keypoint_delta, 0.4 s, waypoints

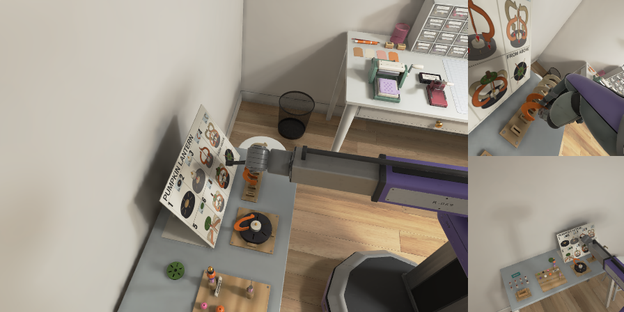R 73 939 694, 1 100 0, 11 0 99, 0, tips 15 40 121, 23 55 121, 6 54 122, -8 28 66, -17 30 57. Base. Camera 1070, 1 78 63, 100 -1 0

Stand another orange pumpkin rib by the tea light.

R501481488507500502494499501t501507498i499497499m500497499r500501498l501500501
